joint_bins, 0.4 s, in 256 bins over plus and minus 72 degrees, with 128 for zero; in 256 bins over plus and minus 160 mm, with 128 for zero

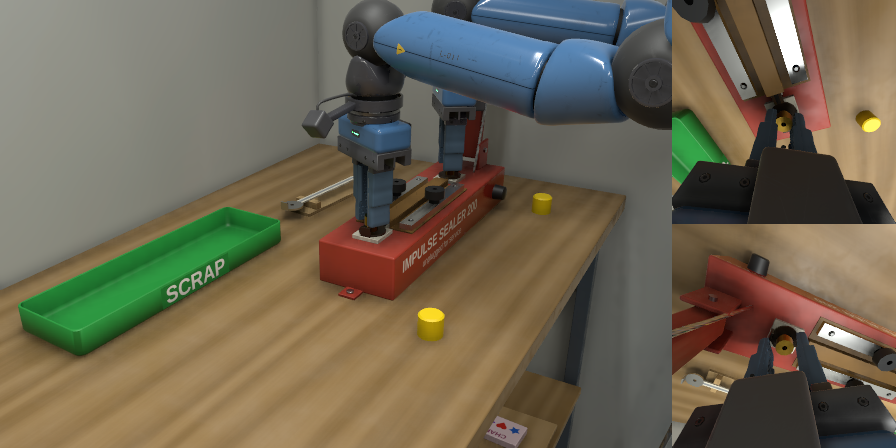R joints -17 19 78 0 -97 162, 532 -76 94, 0 0 -100, -57 82 0, 30. L joints -5 15 84 0 -99 -113, 527 174 93, 0 0 -100, -88 47 0, 19. Torso joints 801. Camera 122 881 428, 50 -77 -40, -84 -54 -1

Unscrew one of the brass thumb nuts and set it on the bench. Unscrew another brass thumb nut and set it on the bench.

128 128 128 128 128 128 0 128 128 127 128 128 204 0 128
